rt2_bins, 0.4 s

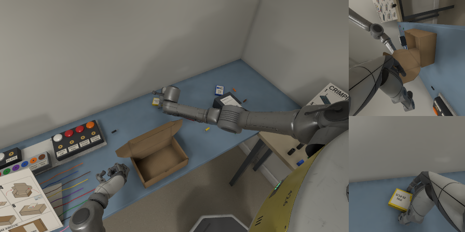R 834 -298 16, 30 22 -93, 57 -82 -1, 47, tips 12 8 133, 16 94 135, 7 47 80, -11 44 71. L 619 185 161, 86 -32 -39, 35 94 0, 30, tips 14 -19 122, 17 -82 124, 6 -47 81, -11 -43 71. Base. Camera 224 261 927, 40 -46 -79, -74 -67 2

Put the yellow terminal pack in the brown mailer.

0 128 128 128 128 128 128 167 130 134 122 128 122 122 128 128 128 128 128 128 129 128 128 128 128 128 181 128 128 128 128 128 128 128 128 128 128 128 128 128 128 128
